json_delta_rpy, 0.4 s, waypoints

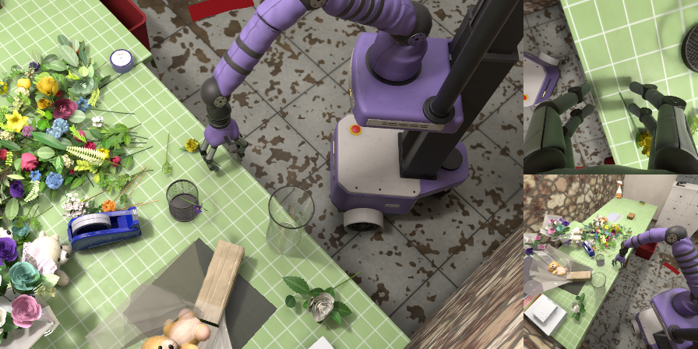R 522 310 28, -11 22 -97, 86 50 2, 54, tips 18 -35 147, 18 35 146, -18 35 147, -18 -35 147. Camera 465 1079 1541, -3 -43 -90, -100 -5 6

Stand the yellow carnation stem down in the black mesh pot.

{"arm": {"position": {"x": 31.5, "y": -12.8, "z": 47.8}, "rotation": {"roll": 0.1, "pitch": -0.2, "yaw": 6.4}, "thumb": {"thumb_x": 0.0, "thumb_y": 0.2, "thumb_z": 0.0}, "index": {"index_x": 0.0, "index_y": 0.1, "index_z": -0.1}, "middle": {"middle_x": 0.0, "middle_y": -0.4, "middle_z": -0.2}, "ring": {"ring_x": 0.0, "ring_y": 0.3, "ring_z": -0.2}}}
